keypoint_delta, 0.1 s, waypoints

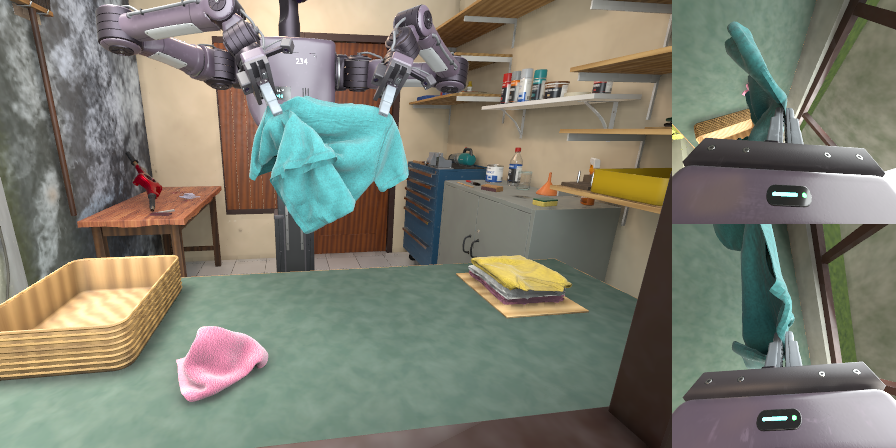R -124 -35 749, 43 75 -50, 1 -55 -83, 4. L 102 -36 778, -27 75 -60, 23 -56 -80, 3. Base. Camera 453, 0 27 96, 100 0 0

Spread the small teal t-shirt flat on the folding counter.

R496509497510495501510500508 L500498501499498496497503504 B500500500
